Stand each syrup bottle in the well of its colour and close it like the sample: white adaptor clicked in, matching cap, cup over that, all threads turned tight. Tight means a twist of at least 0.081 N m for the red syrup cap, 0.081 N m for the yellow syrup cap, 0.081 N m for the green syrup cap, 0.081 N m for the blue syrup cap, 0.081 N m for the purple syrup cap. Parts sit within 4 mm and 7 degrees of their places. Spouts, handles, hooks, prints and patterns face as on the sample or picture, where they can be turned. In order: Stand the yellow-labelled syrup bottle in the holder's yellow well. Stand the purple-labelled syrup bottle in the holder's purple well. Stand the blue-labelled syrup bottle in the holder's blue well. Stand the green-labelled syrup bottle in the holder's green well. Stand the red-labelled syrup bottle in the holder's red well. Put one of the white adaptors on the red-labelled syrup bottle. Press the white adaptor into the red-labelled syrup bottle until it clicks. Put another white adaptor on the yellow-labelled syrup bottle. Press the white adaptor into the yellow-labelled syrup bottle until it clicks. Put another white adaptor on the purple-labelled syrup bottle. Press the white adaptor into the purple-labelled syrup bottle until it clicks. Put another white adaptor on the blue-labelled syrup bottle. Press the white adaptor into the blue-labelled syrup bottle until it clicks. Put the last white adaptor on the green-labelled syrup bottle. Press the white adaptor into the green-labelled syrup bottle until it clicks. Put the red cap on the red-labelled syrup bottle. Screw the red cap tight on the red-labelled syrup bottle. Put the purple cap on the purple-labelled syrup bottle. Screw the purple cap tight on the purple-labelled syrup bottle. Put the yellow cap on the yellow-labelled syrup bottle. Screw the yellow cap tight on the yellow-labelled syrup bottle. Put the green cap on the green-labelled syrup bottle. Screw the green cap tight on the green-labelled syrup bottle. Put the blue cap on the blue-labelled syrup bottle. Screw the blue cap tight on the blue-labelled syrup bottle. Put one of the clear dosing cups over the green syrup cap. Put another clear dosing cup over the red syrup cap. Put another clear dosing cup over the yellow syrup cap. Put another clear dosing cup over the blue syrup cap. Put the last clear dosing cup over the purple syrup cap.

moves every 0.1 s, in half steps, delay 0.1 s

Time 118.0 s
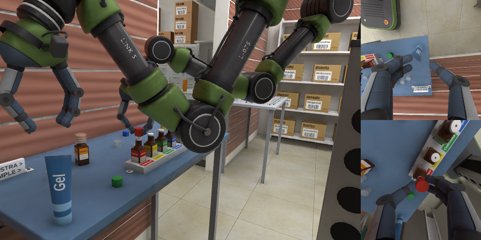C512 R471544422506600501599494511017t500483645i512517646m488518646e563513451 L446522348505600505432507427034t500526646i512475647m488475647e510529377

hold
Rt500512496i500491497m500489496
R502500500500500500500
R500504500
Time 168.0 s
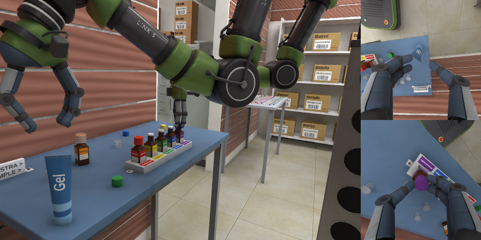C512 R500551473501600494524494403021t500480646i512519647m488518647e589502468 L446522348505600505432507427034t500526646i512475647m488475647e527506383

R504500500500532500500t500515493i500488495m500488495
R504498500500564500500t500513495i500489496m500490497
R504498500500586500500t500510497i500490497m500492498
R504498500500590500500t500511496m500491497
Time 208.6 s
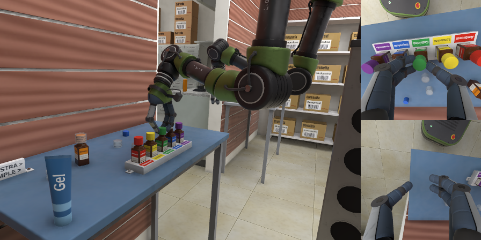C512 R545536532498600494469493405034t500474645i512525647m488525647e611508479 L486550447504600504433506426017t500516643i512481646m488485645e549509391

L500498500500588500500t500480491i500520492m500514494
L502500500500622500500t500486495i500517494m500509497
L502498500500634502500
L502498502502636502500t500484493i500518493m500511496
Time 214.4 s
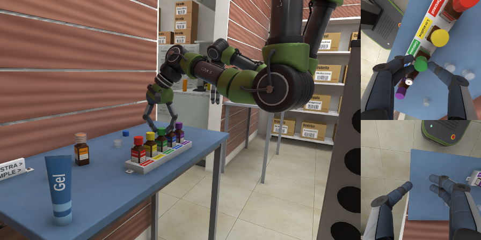C512 R545536532498600494469493405034t500474645i512525647m488525647e611508479 L486550447506600499401506509027t500523645i512478647m488480646e556508383

L500498498500370502500t500497501i500504500m500502500
L500498498498406502500t500496501i500505500
L502498498498450500500t500501500i500501500m500501500
L502498498t500493497i500506498m500507498
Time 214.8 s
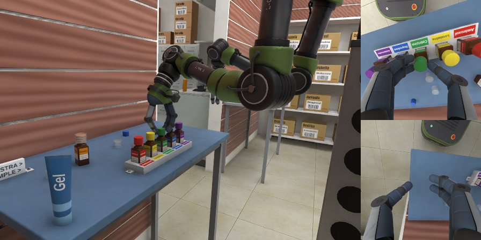C512 R545536533498600494469493405034t500474645i512525647m488525647e611508479 L486550447504600504428506431024t500521646i512480647m488481646e550509390

L502498498500496500500t500487495i500510497m500511497
Lt500482493i500514495m500515495
Lt500481493i500515495m500515495
Lt500484493i500513495m500514495
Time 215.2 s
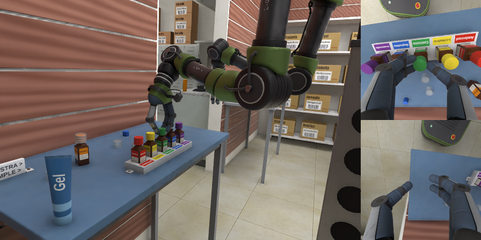C512 R545536532498600494469493405034t500474645i512525647m488525647e611508479 L486550447504600504433506426018t500518644i512483646m488484646e549509391

L500498500500508500500t500487495i500511496m500511496
L500498500500546500500t500489496i500510497m500510497
L500498502500588500500t500490497i500509497m500509497
L500500500500620500500t500491497
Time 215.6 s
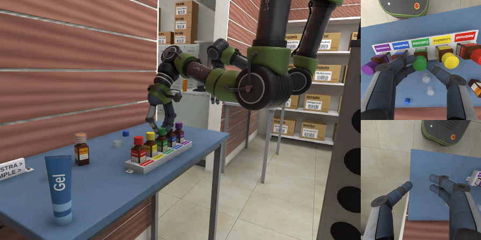C512 R545536532498600494469493405034t500474645i512525647m488525647e611508479 L486550447504600504431506428017t500517644i512483646m488484646e549509391

L502500500500634500500t500492497i500508497m500508497
L502500500502636500500i500507498m500507498
L502498502502630502500t500494498i500505498m500505498
L500498502502592502500t500498500i500502500m500502500
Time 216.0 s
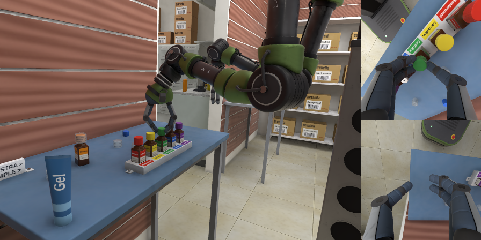C512 R545536532498600494469493405034t500474645i512525647m488525647e611508479 L486550447507600499400507498018t500518644i512483646m488484646e555508384

L500498502502550502500t500501500i500499500m500499500
Lt500502500i500498500m500498500
L502500498502498500500t500503500i500497500m500497500
L502500496502456500500t500503500i500497500m500497500
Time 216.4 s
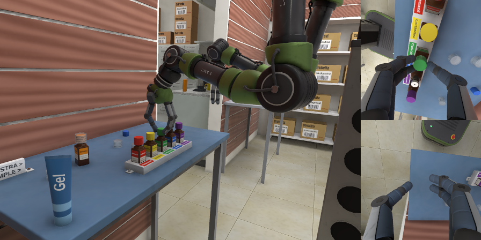C512 R545536532498600494469493405034t500474645i512525647m488525647e611508479 L485550448505600497408506538021t500520645i512481646m488483646e558508381

L502500496500412500500m500497500
L502498496500378500500t500501500i500498500m500496500
L500498498500366500500m500497500
L500498498500364502500
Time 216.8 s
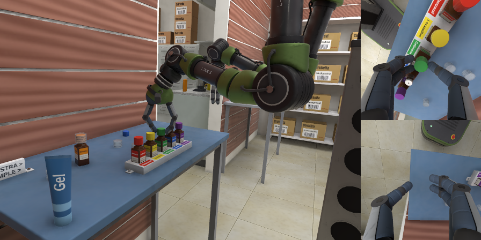C512 R545536532498600494469493405034t500474645i512525647m488525647e611508479 L486550447507600500400507499027t500523645i512478646m488479646e556508383

L500498498498370502500t500497500i500504500m500504500
L500498498498406500500
L502498498498450500500t500501500i500501500m500501500
L502498498500482500500t500493498i500506498m500506498
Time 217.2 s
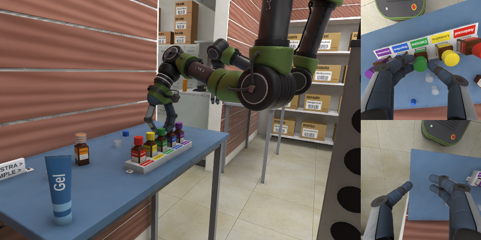C512 R545536533498600494469493405034t500474645i512525647m488525647e611508479 L486550447504600504428506431024t500521645i512480646m488480646e549509390

L502498500500504500500t500483493i500513495m500513495
L502498500500544500500t500474488i500520492m500520492
L500498502500590500500t500479491i500516494m500517494
L500498502500622500500t500481492
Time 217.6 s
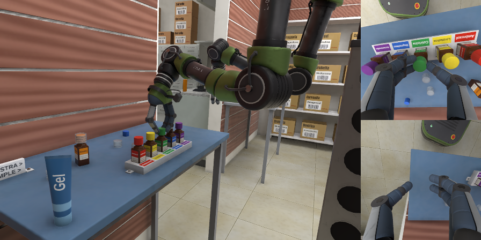C512 R545536532498600494469493405034t500474645i512525647m488525647e611508479 L486550447504600504431506427018t500518644i512483645m488483646e549509391

L500498500500634500500t500482493
L502498500502636502500t500481492i500516494m500518493
L500498500502628502500t500486495i500512496m500513495
L500498502502592502500t500495498i500504499m500504499
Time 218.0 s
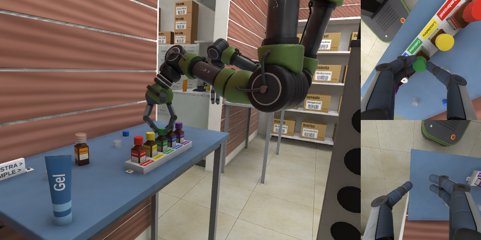C512 R545536532498600494469493405034t500474645i512525647m488525647e611508479 L486550447507600499400507498017t500517643i512483645m488483646e555508384

L500498500502550502500t500501500i500499500m500499500
Lt500502500i500498500m500498500
L502498498502498500500t500502500i500497500m500497500
L502500498500456500500
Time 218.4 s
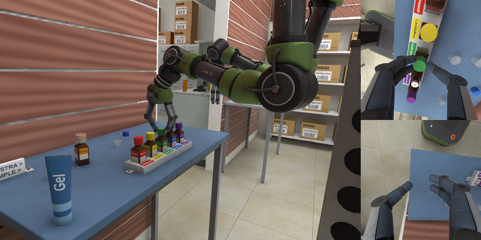C512 R545536532498600494469493405034t500474645i512525647m488525647e611508479 L485550448505600497408506538021t500519644i512482646m488481646e558508381

L502500496500412500500
L502500496500378500500
L500498498500366500500
L500498498500362500500
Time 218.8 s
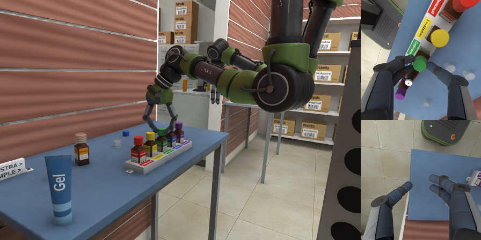C512 R545536532498600494469493405034t500474645i512525647m488525647e611508479 L486551447506600499401506509024t500520644i512480646m488479646e556508383

L500496498498370502500t500499502i500503501m500503501
L502498498498406502500t500497500i500503499m500504499
L502498498498450500500t500485495i500513496m500514496
Lt500476488i500519492m500519492
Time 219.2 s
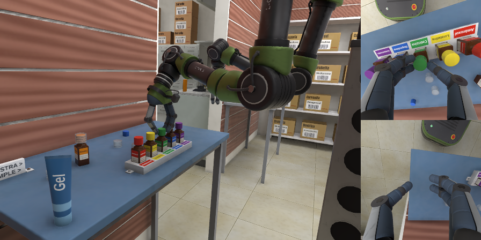C512 R545536533498600494469493405034t500474645i512525647m488525647e611508479 L486550447504600504424506436023t500520645i512480646m488480647e549509390

L502498500500504500500t500484493i500514495m500512496
L500498500500544500500t500486495m500510497
L500498500500588500500t500488496i500514496m500509497
L500498500500622500500t500489496i500513496
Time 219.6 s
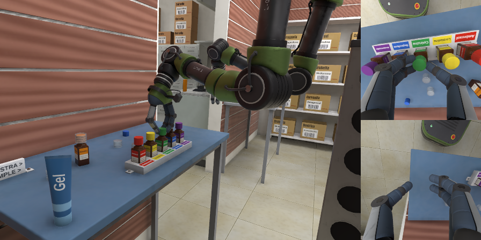C512 R545536532498600494469493405034t500474645i512525647m488525647e611508479 L486551447504600504428506431017t500516643i512481646m488484645e549509391

L502498500502634500500
L502498502502636502500t500487495
L500498502502630502500t500490497i500510497m500507498
L500498502502592504500t500497499i500504499m500502499
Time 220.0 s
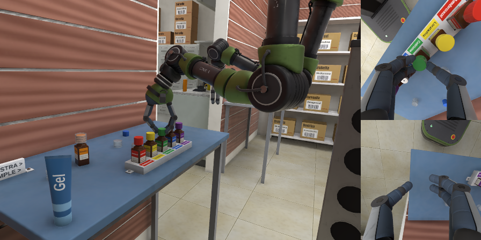C512 R545536532498600494469493405034t500474645i512525647m488525647e611508479 L486551447507600500401507488017t500517644i512482646m488485645e555508384

L500498500502550502500t500501500i500499500m500499500
Lt500502500i500498500m500498500
Lt500503500i500497500m500497500
hold
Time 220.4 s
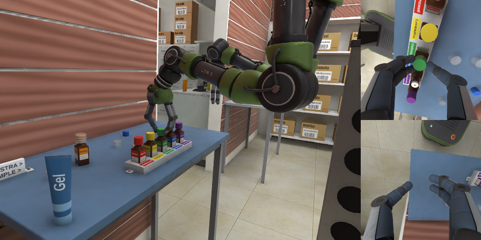C512 R545536532498600494469493405034t500474645i512525647m488525647e611508479 L486551448505600497408506538021t500519644i512480646m488483646e558508381

Li500498500m500498500
hold
L502498500500492500500
L502500498500456500500
